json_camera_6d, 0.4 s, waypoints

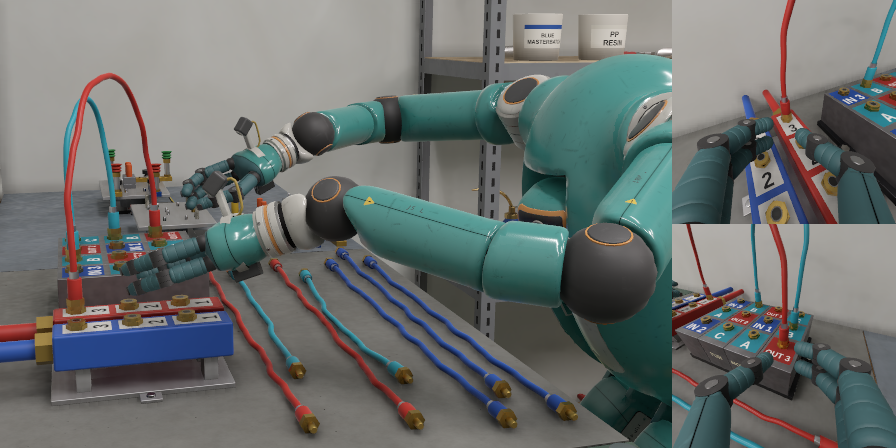R -213 -38 1442, -75 48 -47, -62 -25 74, 22, tips 0 -20 146, 12 19 146, -12 19 146. L -219 58 1060, -94 32 15, 13 -6 99, 23, tips 0 21 145, 12 -19 147, -12 -19 147. Base. Camera 395, 0 -98 -20
{"right": {"position": [-0.213, -0.038, 1.442], "rotation": [-0.240, -0.843, -0.481, -0.622, -0.247, 0.743], "gripper": 0.022, "thumb": [0.000, -0.020, 0.146], "index": [0.012, 0.019, 0.146], "middle": [-0.012, 0.019, 0.146]}, "left": {"position": [-0.219, 0.058, 1.060], "rotation": [-0.325, -0.946, -0.009, 0.135, -0.056, 0.989], "gripper": 0.023, "thumb": [0.000, 0.021, 0.145], "index": [0.012, -0.019, 0.147], "middle": [-0.012, -0.019, 0.147]}, "base": [0.000, 0.000, 0.000]}

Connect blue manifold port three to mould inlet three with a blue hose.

{"right": {"position": [-0.140, -0.054, 1.476], "rotation": [-0.364, -0.528, -0.767, -0.665, -0.429, 0.611], "gripper": 0.022, "thumb": [0.000, -0.020, 0.146], "index": [0.012, 0.020, 0.146], "middle": [-0.012, 0.020, 0.147]}, "left": {"position": [-0.089, 0.058, 1.024], "rotation": [-0.622, -0.743, 0.245, 0.211, 0.143, 0.967], "gripper": 0.023, "thumb": [0.000, 0.021, 0.145], "index": [0.012, -0.020, 0.147], "middle": [-0.012, -0.019, 0.147]}, "base": [0.000, 0.000, 0.000]}
